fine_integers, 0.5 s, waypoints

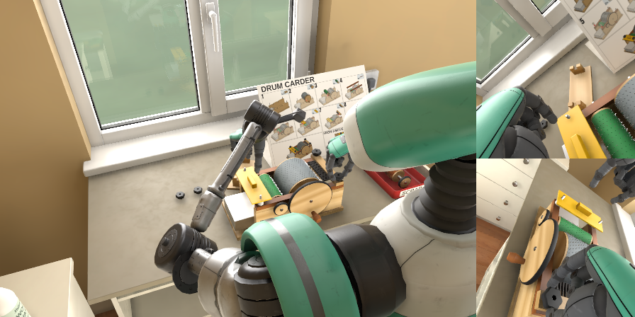R 473 -163 987, 0 -1 -100, 25 97 -1, 9, tips 7 31 125, 21 65 125, 6 45 70, -9 41 62, -21 40 56. L 542 72 1053, -1 3 -100, -100 -1 1, 35, tips 15 -12 124, 15 -81 125, 7 -43 74, -10 -41 66, -21 -39 60. Base. Camera -215 331 1655, 77 -22 -59, -31 -95 -5
47295,-16278,98704,3996,31094,-196,941,749,3051,12457,2117,6520,12521,647,4465,6985,-948,4094,6197,-2138,4031,5608,54239,7229,105312,-22252,22012,413,3480,1475,-1211,12424,1461,-8071,12525,665,-4311,7431,-991,-4053,6617,-2099,-3867,5971,0,0,0

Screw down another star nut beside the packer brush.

47261,-16257,98734,4008,31091,-204,1553,1663,2620,12446,1389,7134,12536,650,4466,6907,-952,4092,6165,-2115,4032,5621,54221,7247,105321,-22252,22012,408,3507,1491,-1252,12429,1471,-8023,12527,666,-4313,7442,-999,-4070,6551,-2068,-3858,5972,-1,0,0
